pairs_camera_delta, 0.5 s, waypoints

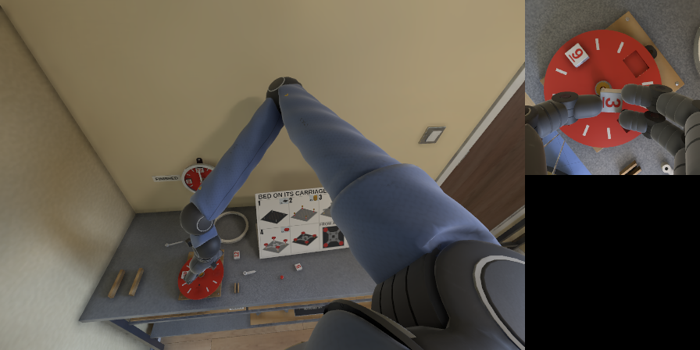R -231 359 747, -27 60 75, 60 -50 62, 17, tips 0 -22 159, 15 18 160, -15 18 160. Base. Camera 837, 0 -77 -63

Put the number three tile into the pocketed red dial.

position x=+41 y=+21 z=+21 rotation rx=-1.8 ry=-18.6 rz=-36.9 grip=-15 thumb thumb_x=+0 thumb_y=+8 thumb_z=-4 index index_x=+0 index_y=-5 index_z=-3 middle middle_x=+0 middle_y=-5 middle_z=-3 | base forward=+0 left=+0 turn_left=+0.0
